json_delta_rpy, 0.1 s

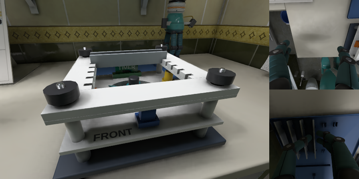R 656 -223 773, -1 -1 -100, -100 -8 1, 12, tips 0 -15 146, 12 14 147, -12 14 147. L 382 269 903, 0 0 -100, 0 -100 0, 126, tips 0 75 145, 12 -74 147, -12 -74 147. Base. Head -8 29. Camera 181 -13 896, 86 -12 -49, -14 -99 0

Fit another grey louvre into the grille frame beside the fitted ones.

{"right": {"grip": 0.07, "thumb": {"thumb_x": 0.0, "thumb_y": 2.5, "thumb_z": 0.0}, "index": {"index_x": 0.0, "index_y": -3.0, "index_z": 0.0}, "middle": {"middle_x": 0.0, "middle_y": -2.2, "middle_z": 0.0}}}
